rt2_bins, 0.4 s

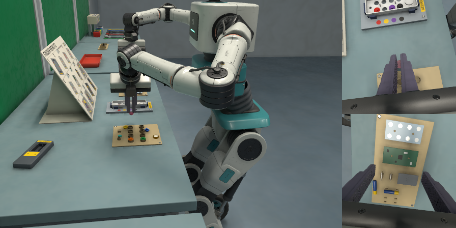R 400 -279 880, 1 0 -100, 100 6 1, 98. L 389 168 864, 4 -54 -84, -100 -6 0, 8. Base. Camera 334 1197 1252, -8 -93 -37, -100 8 2

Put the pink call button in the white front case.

0 128 128 128 128 128 128 59 126 56 128 128 128 128 239 128 128 128
